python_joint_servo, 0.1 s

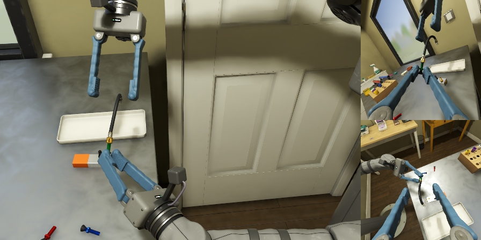R joints 134 0 138 94 54 89 -151, 607 -352 222, 44 54 -72, 76 -65 -1, 68. L joints 55 -12 -40 36 -72 57 -149, 663 -270 126, 14 -99 7, -78 -16 -60, 12. Camera 791 199 671, -39 -62 -68, -85 53 0
right.servo_j([2.343, 0.000, 2.410, 1.647, 0.948, 1.547, -2.630])
right.gripper.move(0.068)
left.servo_j([0.953, -0.212, -0.706, 0.634, -1.251, 1.000, -2.602])
left.gripper.move(0.012)

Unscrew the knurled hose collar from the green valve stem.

right.servo_j([2.199, -0.093, 2.389, 1.617, 1.101, 1.578, -2.545])
right.gripper.move(0.028)
left.gripper.move(0.000)
